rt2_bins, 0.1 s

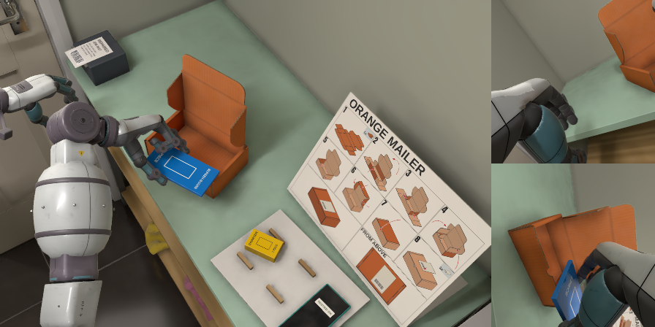R 669 -81 929, 18 -64 -75, 97 26 1, 48, tips 21 11 153, 22 104 154, 8 56 79. L 597 259 899, 34 3 -94, -94 -7 -34, 45, tips 21 -25 153, 30 -90 154, 6 -91 155. Base. Camera 259 -704 1932, 42 40 -81, 69 -73 0

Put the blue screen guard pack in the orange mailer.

0 129 137 128 127 128 119 184 128 128 128 128 128 128 128 128 128 128 128 128 128 128 128 159 128 128 128 128 128 128 128 128 128 128 128 128
